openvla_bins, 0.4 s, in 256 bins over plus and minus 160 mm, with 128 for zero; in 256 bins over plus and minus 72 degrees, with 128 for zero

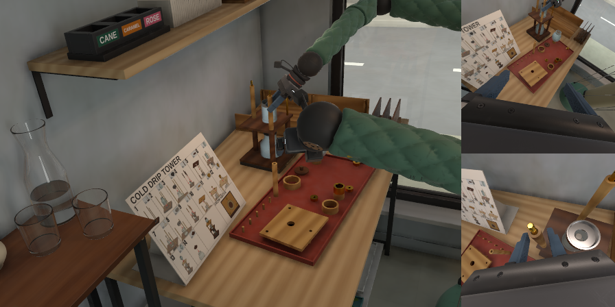R 145 -174 1639, -65 68 34, -5 -48 87, 36. L 172 -12 1013, 4 19 98, 100 -9 -2, 110. Camera 927, -9 -87 -49

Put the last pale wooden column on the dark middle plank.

143 114 121 128 128 128 84 128 128 128 128 128 128 255
